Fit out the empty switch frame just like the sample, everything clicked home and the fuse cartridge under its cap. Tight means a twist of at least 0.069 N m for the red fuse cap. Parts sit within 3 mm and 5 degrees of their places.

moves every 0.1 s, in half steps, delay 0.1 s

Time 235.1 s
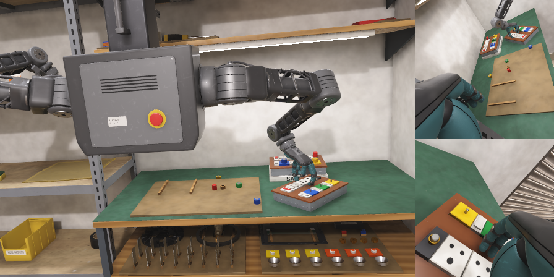C512 R587617578500600500563500422054t515512624i524581625m506582625r490542560e589523524 L368528578499600500408499461096t515512623i521394624m504394625r488393622e315494489

Rr500499505
Rr500499504
R498496501r500499504
R498488501t500503500i500499500m501500500
R500482500t500510500i499496500m500496500r500499500
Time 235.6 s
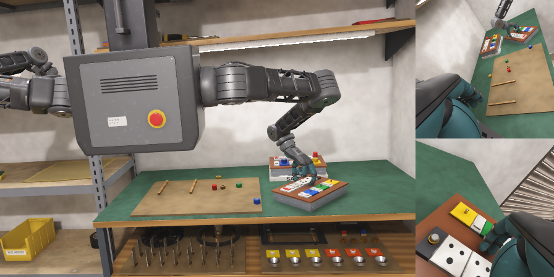C512 R587617578500600500563500422058t515509624i524581625m506584625r490541565e589523524 L368528578499600500408499461096t515512623i521394624m504394625r488393622e315494489

R500482500t501518499i499493500m500492499r500500497
R500486500t500503500i500499500m500498500r500499500
R500490500t500494500i500503500r500500501
R499494498t499506501i500489500m500490501
R497496500i500488500m500488500
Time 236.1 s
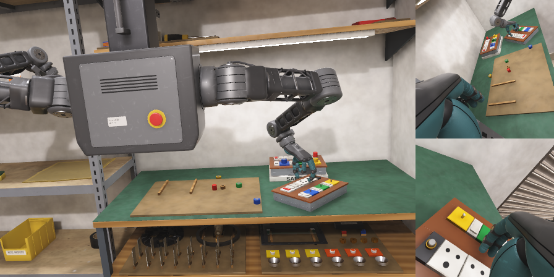C512 R587613578500600500563500422048t515516624i523579625m507580625r490540565e590522522 L368528578499600500408499461096t515512623i521394624m504394625r488393622e315494489

Ri500487500m500488500
Rt500505500i500494500m500494500
Rt500505500i500496500m500495500
R498504501t500501499i500499499m500499499
R498510501t501510497i500494498m500495498r500500499
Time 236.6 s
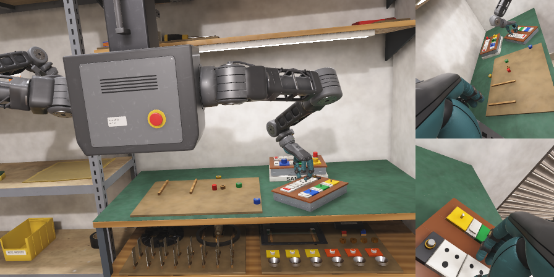C512 R586613579500600500563500422019t515530625i523563625m506565625r490540566e590522523 L368528578499600500408499461096t515512623i521394624m504394625r488393622e315494489

R499518498t500501500i500499500m500499500r500500501
R499524496t501508498i500496499m500496499r500500499
R498526494t501514495i499494498m499493498r500500497e495504510
R496530493t500497501i500502501m500499501r500500501
R495540485m500503501r500500501
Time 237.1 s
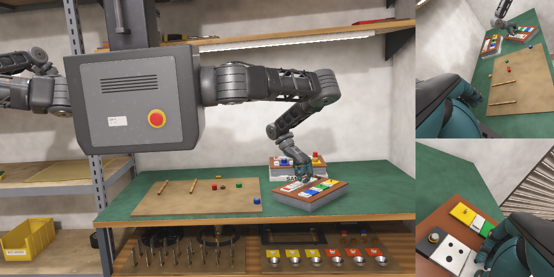C512 R586616579501600501563501422005t515539622i523558624m506559623r490540564e589523524 L368528579499600500408499461096t515512623i521394624m504394625r488393622e315493489

R494542484t500497501i500503501m500503501r500500501
Rt501502500i500501500m500501500r500500497
Rt501501501i501501501m500500501
Rt502504500i500499501m500499500r500500497
Rt502508498i500497500m500497499r500500497 Lr499499500
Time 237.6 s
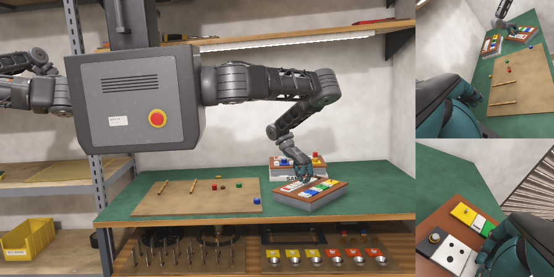C512 R586616579501600502563501422004t515539622i523557623m506559623r490540563e589523524 L368529579499600501408500461096t515512623i521394624m504394625r488394622e315493488

R495534485t502506498i500499500m500498499r500500498 L495498491498504501500
R497522490t501499501i500503501m500502501r500500501 L495498478498512501500
R499510493t500492502i501507502m500507503r500500504 L494498465500520500500
R499498496t500488503i501509503m500508503r500500505 L493498458500526500500
R500486497t500486503i501511502m500508502 L494500456498530501500
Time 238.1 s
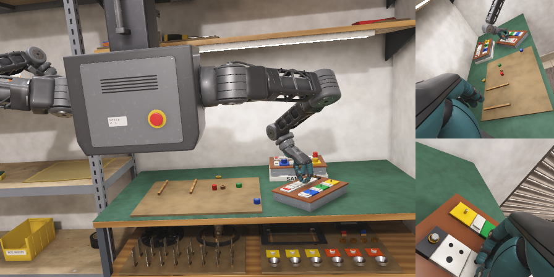C512 R586616579501600501563500422006t516538622i523558624m506560624r490540564e589523524 L367528574499600501404500471096t515512623i521394624m504394625r487393622e315494487

R501472502t500488502i501509501m500506501 L495500454498530501500
R501462502t500496501i500502500m500502500 L498500460500526500500
R500464500t500501500i500499500m500499500 L498502470500520500500
R498476501 L499502480500514500500
hold
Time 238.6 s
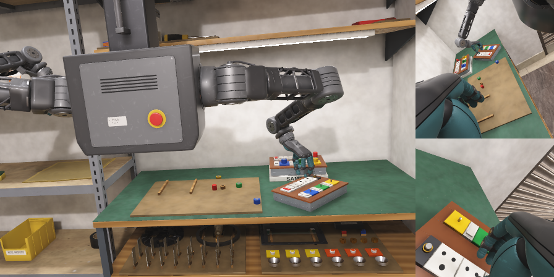C512 R586609578500600500563500422025t515527625i524567625m506567625r490540566e590521521 L366528564499600501400499493096t515512623i521394624m504394625r487393622e316495482

R500498500
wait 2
Rt500499500i500502501
R500500500t499491502i499511503m500492494
Rt500477502i497525502m499479476
Rt500466499i493533498m500478459
Rt500469497i493528496m500488463
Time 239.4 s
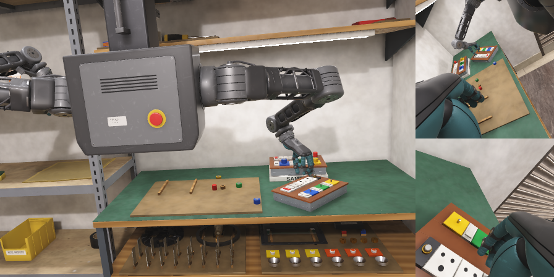C512 R586608578500600500563500422033t515519626i523578628m506556617r490540566e591520521 L366528563499600501400499495096t515512623i521394624m504394625r487393622e316495482

Ri494516496m501499475
Rm501500489
Rm500500494
hold
R500488500
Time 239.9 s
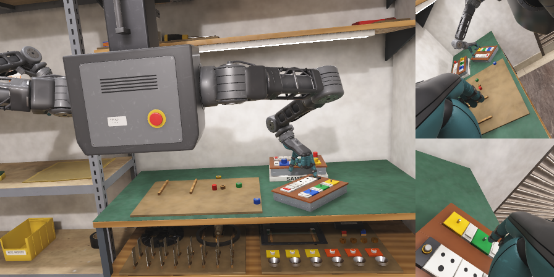C512 R586608578500600500563500422071t515488623i515606624m506543575r490540566e591520521 L366528564499600501400499495096t515512623i521394624m504394625r487393622e316495482

R500468500
R490456506500492500500
R472462513500480500500e500482506
R456480519500470500500t500516502i500489502
R449498523500466500500
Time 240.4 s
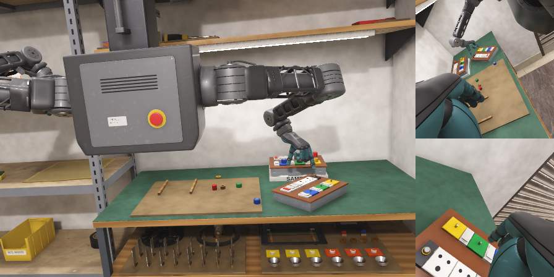C512 R584601580501600500568500427072t515488623i515606624m506544575r490540566e591518520 L366528563499600501400499495096t515512623i521394624m504394625r487393622e316496482

R446508523498464501500t500514501i500487501
R444510524498464501500t500509500i500489500
R444510524500462500500t500509500i500489500
R444512524500462500500t500510500i500489500
R446512523500464500500t500509500i500489500
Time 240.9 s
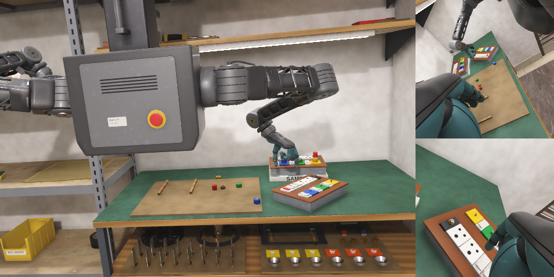C512 R570601586500600500588500453042t515508625i515586626m506544575r490540566e588518527 L366528564499600501400499495096t515512623i521394624m504394625r487393622e316496482

R446510523500464500500t500508500i500490500e483496530
R446510523500462500500t500506500i500495500
R447510524501462502500t500501500i500497500
R446510523501464502500t500499499i500498499
R444510524500464500500t501504499i501493499m500500499r500500499
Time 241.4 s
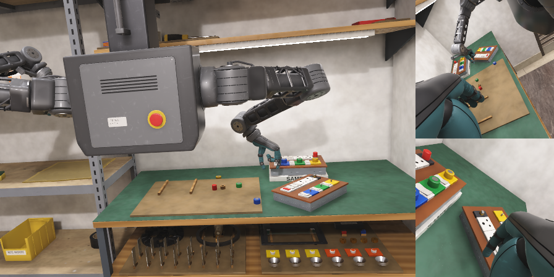C512 R554605593500600501599500488026t515518625i515575626m506543574r490540566e583519536 L366528564499600501400499495096t515512623i521394624m504394625r487393622e316496482

R444510524500464500500t501502500i500499500m501500500r500500501
R446510523500464500500t500502500r500500501
R446510523501464502500r500500501e480498525
R447510524501462502500e476494528
R447510524500462500500e477500525
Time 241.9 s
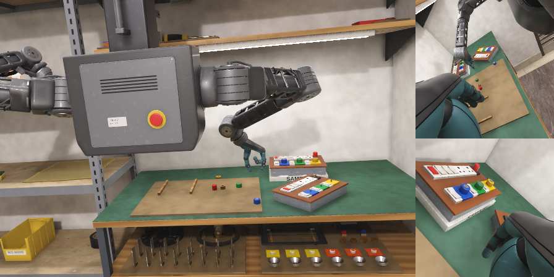C512 R539607599500600501598500522023t515520624i515573626m507543574r490540567e577519543 L366528563499600501400499495096t515512623i521394624m504394625r487393622e316496482

R446512523500462500500e480502522
R446514523500464500500 Le502496499
R449518523500466500500
R460524518501474502500
R480536507500486503500
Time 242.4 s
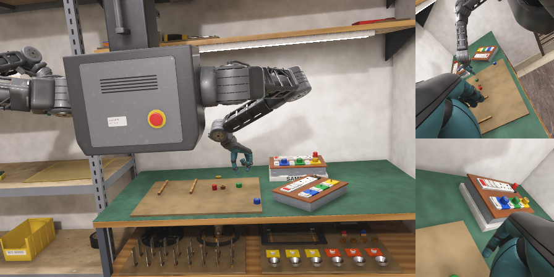C512 R527610605501600501587499550023t515521624i515573626m507543574r490540567e572520549 L366528564499600501400499495096t515512623i521394624m504394625r487393622e316495481

R496530501
R500516500
hold
hold
hold
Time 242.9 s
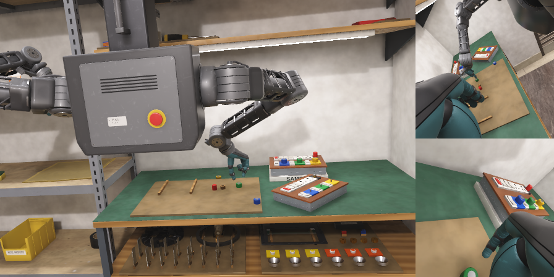C512 R524616606500600501583500555023t515521624i515573626m507543574r490540567e570523550 L366528564499600501400499495096t515512623i521394624m504394625r487393622e316495481

R500518500500500497500
R499536498
R497542497
R500536500
R500522500 L500500500
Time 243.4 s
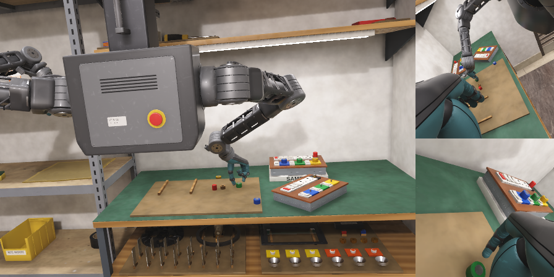C512 R524623606501600501583499555023t515521624i515573626m507543574r490540567e568526551 L366528563499600501400499495096t515512623i521394624m504394625r487393622e316495481

hold
hold
Rt500506500i500494500
Rt500503500i500497500r500500499
Rt501510498i501491498m500500498r500500498
Rt500504500i500494500m499500500r500500499
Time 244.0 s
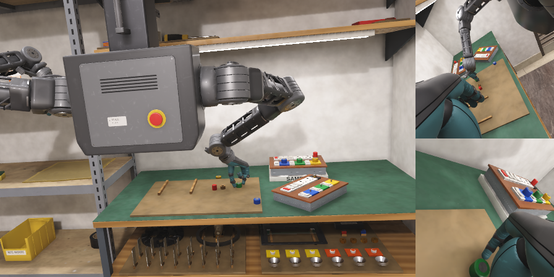C512 R524625606501600501583499555017t515524624i515570626m507543574r490540566e567528551 L366528563499600501400499495096t515512623i521394624m504394625r487393622e316495481

Ri500496500
Rt500499500i499500500
Rt501508498i501493498m500500498r500500499
Rt501517495i502485495m500500497r500500497
R500496500t502519494i503483494
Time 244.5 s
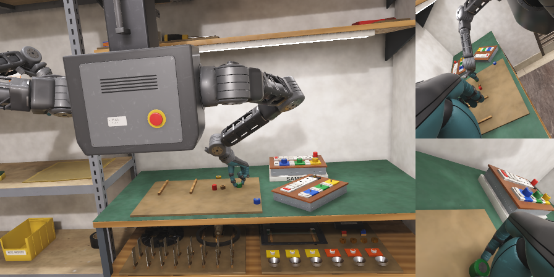C512 R524625606501600501583499555011t515528624i516565625m506543573r490540565e567528551 L366528563499600501400499495096t515512623i521394624m504394625r487393622e316495481

R501478502t502520494i503481494m500500497r500500497e506480500
R506456498500498500500m500500497r500500497
R531450484500490500500m500500497
R561456467500480500500m500500497r500500497
R585470454500472500500
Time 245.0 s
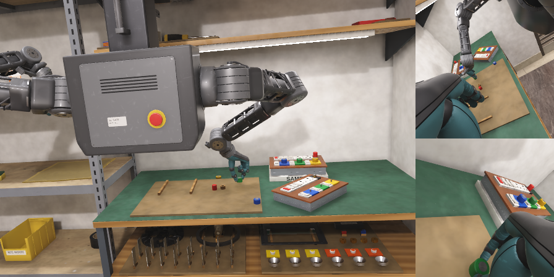C512 R526617605501600501582499558009t515530624i517565625m506543569r490540560e571523549 L366528564499600501400499495096t515512623i521394624m504394625r487393622e316495481

R591480449498468501500i502481493m500500497r500501497e587484384
R594486446498468501500e580490369
R595488445498468501500m500500497e568496355
R595488445500468500500m500501498r500501499
R597486444500468500500
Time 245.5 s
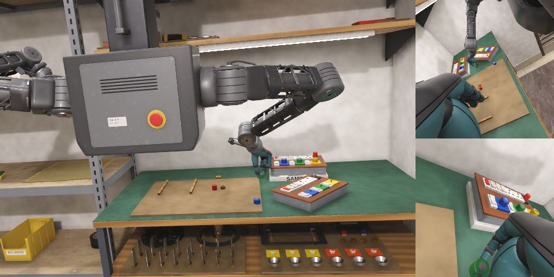C512 R552611590500600500560500580009t515530624i516564625m506544564r490541557e594518510 L366528563499600501400499495096t515512623i521394624m504394625r487393622e316495481

R596486447500466500500
R596488447498466501500m500501499r500501499
R596488447498468501500
R596486447500468500500
R594488446500468500500
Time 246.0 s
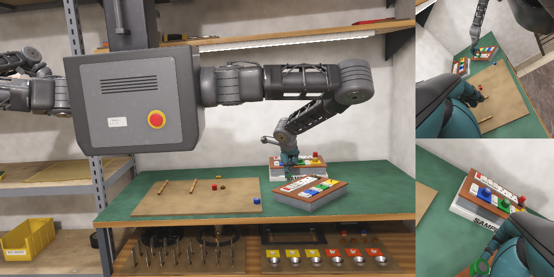C512 R574608577500600500536500593010t515530624i516564625m506545563r490543556e596517479 L366528563499600501400499495096t515512623i521394624m504394625r487393622e316495481

R592488448500468500500
R585492454500470500500
R573498462500474500500e491478474
R546514477500484500500
R518530490
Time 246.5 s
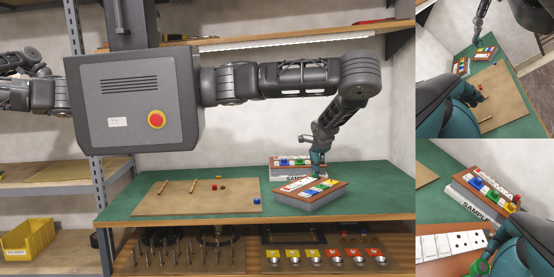C512 R597606564500600500511500599010t515530624i516564625m506545563r490543556e592511462 L366528563499600501400499495096t515512623i521394624m504394625r487393622e316495481

R503528497
hold
hold
hold
R498506501504500499500
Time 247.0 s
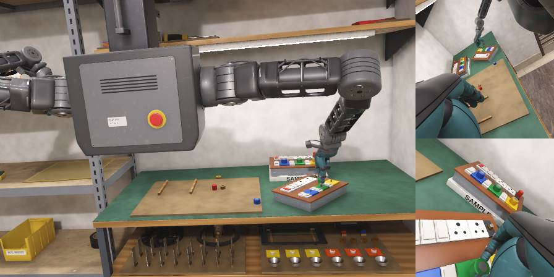C512 R600610563500600500508500600010t515530624i516564625m506545563r490543556e593511464 L366528563499600501400499495096t515512623i521394624m504394625r487393622e316495481

R500512500507500499500
R500514500
R500512500
R500512500
R500514500
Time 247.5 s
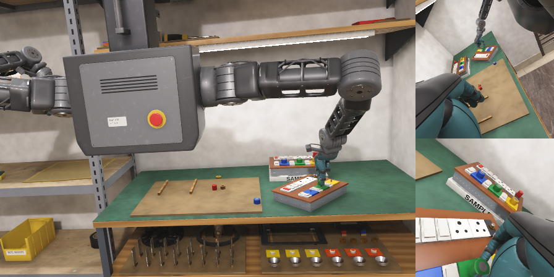C512 R600612563501600503508497600010t515529624i516564625m506545563r490543556e593512465 L366528563499600501400499495096t515512623i521394624m504394625r487393622e316495481

hold
R498504501
hold
hold
Rt502515496i502486496
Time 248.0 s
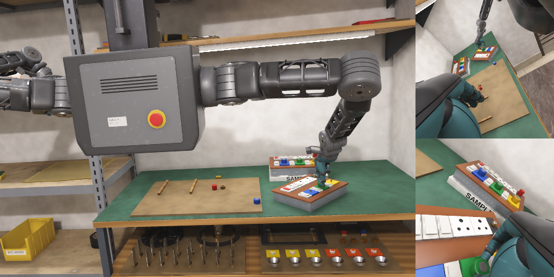C512 R600614563501600503508497600011t515529624i516564625m506545563r490543556e593512466 L366528563499600501400499495096t515512623i521394624m504394625r487393622e316495481

Rt501505499i501495499
Rt500499500i500501500
R500502500t500497500i500503500
Rt500496500i500504500
hold
Rt500497500m500499502r500499502
Ri499502500m500499505r500499505
Rt500498500m500500506r500499505
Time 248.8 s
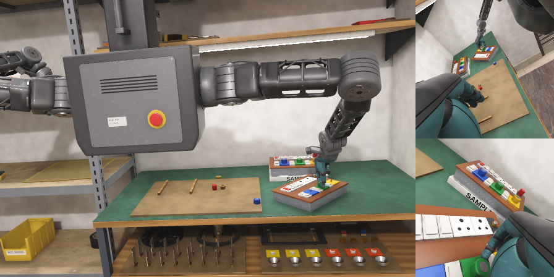C512 R600614563500600503508497600018t515524624i516569625m506545563r490543556e593512466 L366528563499600501400499495096t515512623i521394624m504394625r487393622e316495481

Ri499502500m500500506r500499505
R500496500m500499506r500499505
R500482500r500499505
R499470498500502500500m500499503
R496474493499512498500m500500502
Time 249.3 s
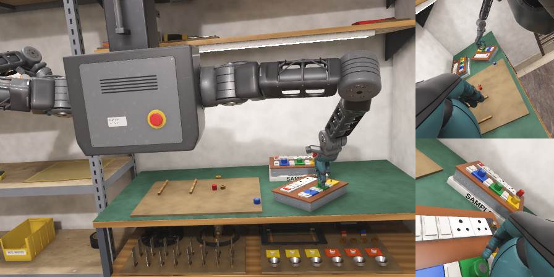C512 R600612563501600503508497600020t515523624i515572625m506543572r490541565e593511464 L366528563499600501400499495096t515512623i521394624m504394625r487393622e316495481

R494484490497524500500
R491494487497530500500
R491498487498532501500
R492500488498534501500
R492502488496532501500
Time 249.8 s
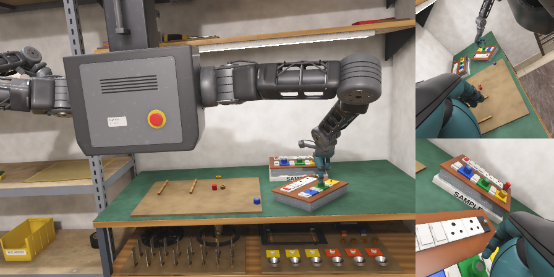C512 R598609560501600502528498596020t515522624i515572625m506543574r490540566e590514458 L366528563499600501400499495096t515512623i521394624m504394625r487393622e316495481

R494506490497526500500e494522490
R495510491498520501500
R496514493
R498518494e505496512
R501522492e506490513
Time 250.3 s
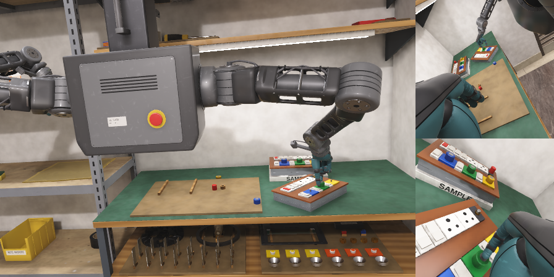C512 R597611557500600500547500588020t515522624i515571625m506543574r490540566e589518456 L366528563499600501400499495096t515512623i521394624m504394625r487393622e316495481

R500530487i500501501e505494509
R497536481e505496509
R496542477i499504502e507494515
hold
R495542475i499506502
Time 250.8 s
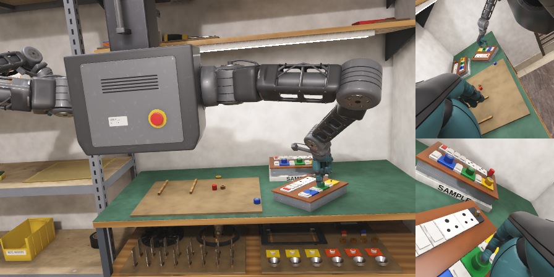C512 R597612558501600504546496588018t515522624i516567624m506543574r490540566e590516457 L367529564500600501400500495096t515512623i521394624m504394625r487393622e316495481

Ri499507503
R495540475488502502500i499508503
Ri499508503
R495542478i499509503
Ri499509503
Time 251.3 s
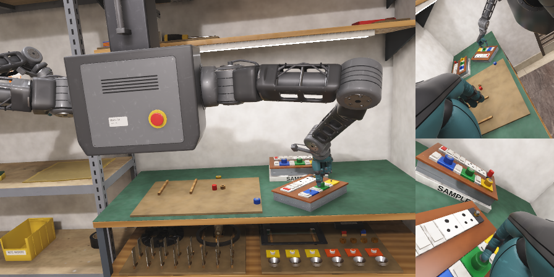C512 R597612558502600505547495588018t515522624i516568624m506543574r490540566e589516457 L367529564500600501400500495096t515512623i521394624m504394625r487393622e316495481

R495540478i498510503
R496530483i498511503
R495518488i498512502
R498508494i498512501
R498498501
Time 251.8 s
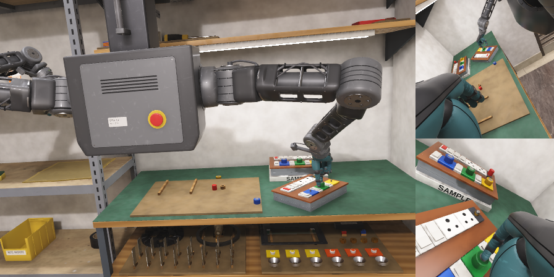C512 R597611557501600503547497588019t515522624i515571626m506543574r490540566e590516457 L366529564499600501400499495096t515512623i521394624m504394625r487393622e316495481

R501478504
R497458505496498501500i499504500
R472458501498488501500i501494499
R445472500500476500500t500498500
R423490500500468500500e499494496
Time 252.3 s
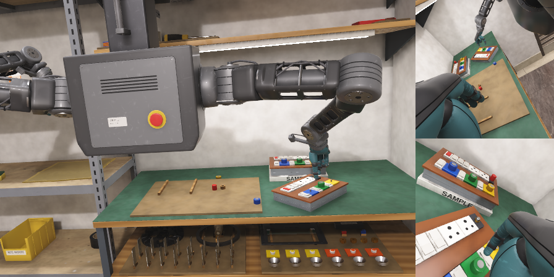C512 R591603558501600500540500592022t515522624i515576626m506543574r490540566e589513455 L366528563499600501400499495096t515512623i521394624m504394625r487393622e316495482

R416504500498464501500e502498506
R415512499498462501500e506498513
R416514500501462502500e508498519
R415514502501462502500e509500523
R413514500500462500500e512502529
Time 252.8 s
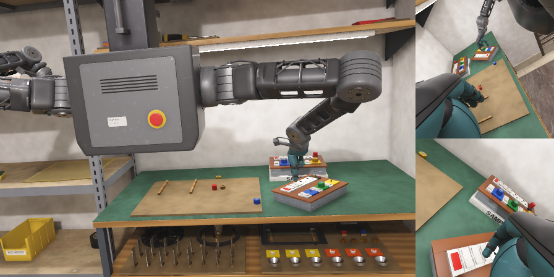C512 R571605558501600500510500599023t515521624i515574626m506543574r490540566e590512457 L366528563499600501400499495096t515512623i521394624m504394625r487393622e316495481

R413512500500464500500e511502535
R415512499498464501500e514504538
R415514499498464501500
R416514500501462502500
R422516501501466502500
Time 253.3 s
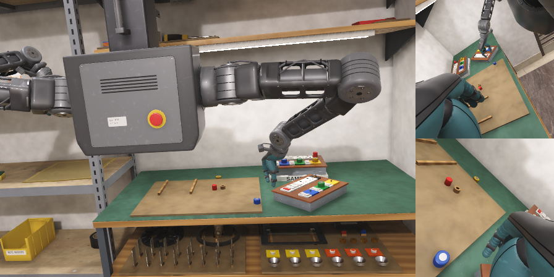C512 R548608558501600500477500597023t515521624i515574626m506543574r490540566e593513467 L366528563499600501400499495096t515512623i521394624m504394625r487393622e316495481

R432522500498472501500
R457530499500482500500
R484534500500492500500
R499524498
hold
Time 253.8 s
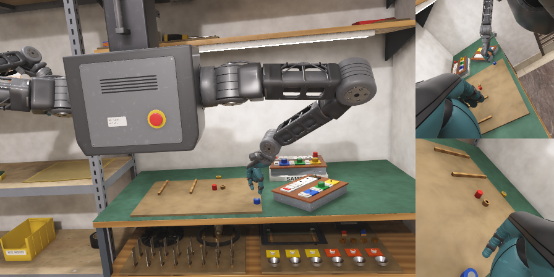C512 R536616558501600500459500591023t515521624i515574626m506543574r490540566e596516480 L366528563499600501400499495096t515512623i521394624m504394625r487393622e316495481

hold
hold
R503520503503500500500
R505538503
R503544503501500502500
R501538502
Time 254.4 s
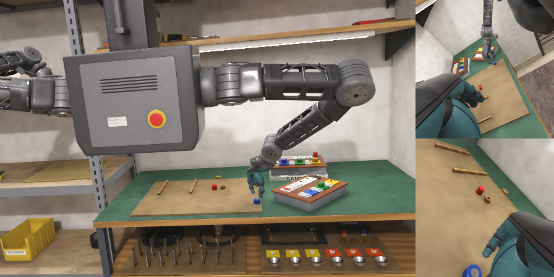C512 R537620559500600501459499591023t515521624i515574626m506543574r490540566e596517483 L366528563499600501400499495096t515512623i521394624m504394625r487393622e316495481

R499524498
hold
hold
R501500502t500505500i500492499
Rt500501500i500496499
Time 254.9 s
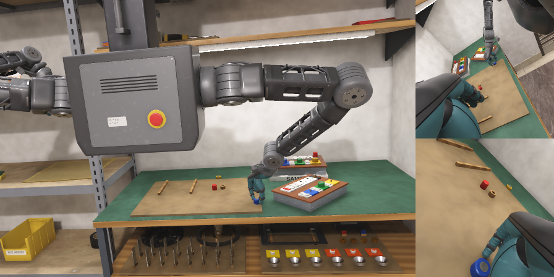C512 R537625559500600501460499591023t515521624i515574626m506543574r490540566e597519487 L366528563499600501400499495096t515512623i521394624m504394625r487393622e316495481

Rt501508499i501490498m500500499r500500499
Rt500503500i500496500m500500501r500500501
hold
Rt500502501i500499501r500500501
Rt500503500i500496500
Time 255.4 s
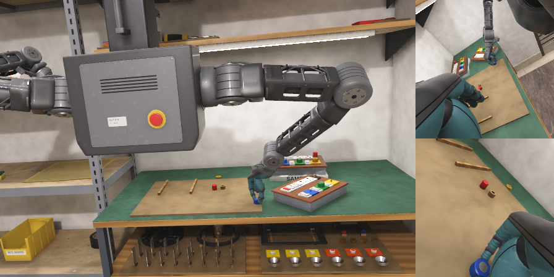C512 R537625559500600501460499591012t515527624i515565626m506543575r490540567e597519487 L366528563499600501400499495096t515512623i521394624m504394625r487393622e316495481

Rt500504500
Rt500504499i500496499m500501499r500500499
Rt501512497i502489497m500500497r500500497
Rt502519494i503482494
Rt502521493i503480493m500500497r500500497
R500496500t502521493i503479492m500500497r500500497
R500478500m500500497r500500497
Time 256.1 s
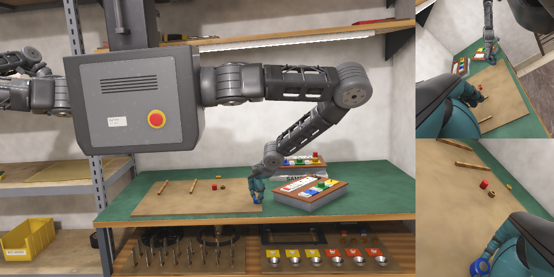C512 R537625559500600501460499592009t515529624i516564625m506543572r490541563e597519487 L366528563499600501400499495096t515512623i521394624m504394625r487393622e316495481

R506458500500502500500m500500497r500500497
R531448497500510500500m500500497r500500497
R562448492500518500500
R586460487500524500500m500500497r500501497
R599472487502528499500
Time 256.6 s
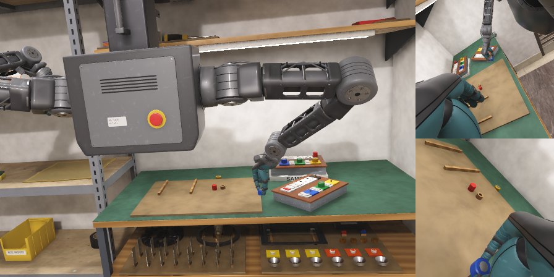C512 R543615558500600501466499594009t515529624i515563625m507544567r490541559e595515475 L366528564499600501400499495096t515512623i521394624m504394625r487393622e316495481

R605478487502530499500m500500497
R605476487500528500500m500501498r500501499
R606478486500528500500
R605478487502528499500
R592484487502526499500
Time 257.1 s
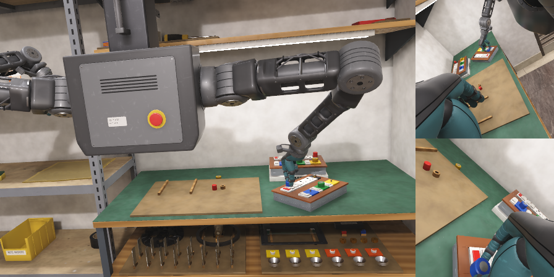C512 R573608554501600502494498600010t515529624i515563625m507544563r490542556e590504458 L366528563499600501400499495096t515512623i521394624m504394625r487393622e316495481

R576494490500522500500
R546514495500514500500
R519530497
R502524499
R500510500
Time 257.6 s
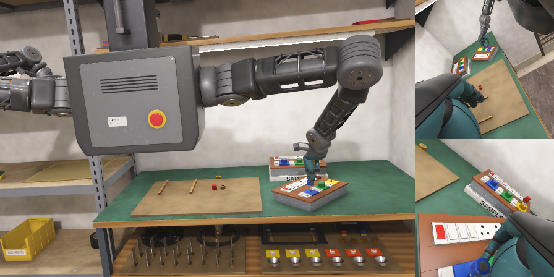C512 R587609552501600502507498600010t515529624i515563625m507545563r490542556e589504457 L366528563499600501400499495096t515512623i521394624m504394625r487393622e316495481

hold
hold
R498508501498500501500
R498516504
R500516503498500501500
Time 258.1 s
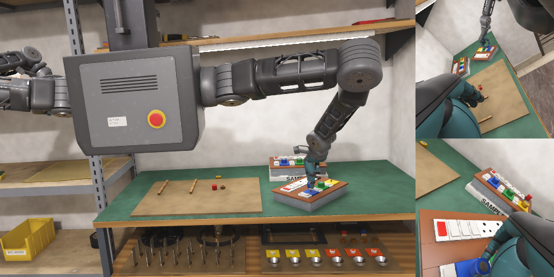C512 R587611552501600502507498600010t515529624i515563625m507545563r490542556e590505458 L366528563499600501400499495096t515512623i521394624m504394625r487393622e316495481

R501512502
R500512500
R500516500
hold
hold
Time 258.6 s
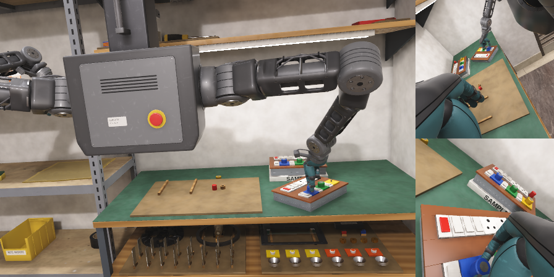C512 R587615552500600501507499600010t515529624i515563625m507545563r490542556e591508460 L366528563499600501400499495096t515512623i521394624m504394625r487393622e316495481

R500502500
hold
hold
Rt501516496i503486496m500500499r500501500
Rt500505499i501495499m500500499r500501500
Rt500499500i500501500m500500501r500499500
